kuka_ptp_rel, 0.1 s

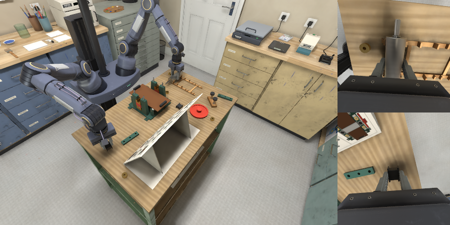R joints 42 45 47 73 -53 77 24, 541 -383 60, 0 0 -100, -26 -97 0, 28. L joints 2 24 -15 107 -18 46 87, 422 324 32, 0 0 -100, 100 0 0, 44. Torso joints 482. Base. Camera 1024 -538 777, -40 54 -74, 78 63 4

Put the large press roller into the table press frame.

R: PTP_REL {A1 0.09, A2 -0.06, A3 0.03, A4 0.09, A5 0.03, A6 -0.05, A7 -0.02}
R: GRIP(18.7)
L: PTP_REL {A1 -0.79, A2 -1.43, A3 0.03, A4 -0.33, A5 0.01, A6 1.91, A7 0.20}
L: GRIP(30.8)
